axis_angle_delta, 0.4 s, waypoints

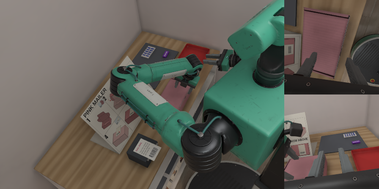R 461 -276 230, 91 33 -24, 34 -94 1, 31. L 471 -104 140, 23 8 -97, -91 -32 -24, 65. Base. Camera -123 524 1232, 52 -33 -79, -67 -73 -14

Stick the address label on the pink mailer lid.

right position: -1.2 3.5 -0.4; rotation: -0.63 -0.51 0.58 7.8
left position: 2.0 2.4 1.9; rotation: -0.76 0.01 0.65 7.7; gripper: 3.2
base: 0.0 0.0 0.0
